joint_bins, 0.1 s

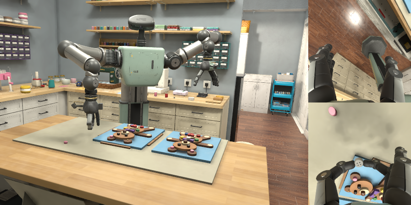R joints 107 52 -121 89 -72 11 -41, 557 -387 928, 1 1 -100, -97 24 0, 16, tips 0 -19 128, 23 89 140, 0 15 130, -23 87 141. L joints 167 60 -145 130 -84 34 -125, 372 349 1134, 0 0 -100, 0 -100 0, 126, tips 0 76 145, 23 -74 147, 0 -74 147, -23 -74 147. Torso joints 748. Base. Camera 1846 -494 1324, -93 31 -19, 31 95 4

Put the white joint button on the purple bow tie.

131 120 125 135 132 129 119 1 128 128 129 128 128 128 128 128 128 128 127 129 128 128 128 128 128 128 128 255 128 128 128 128 128 128 128 128 128 128 128 128 128 128 128 128
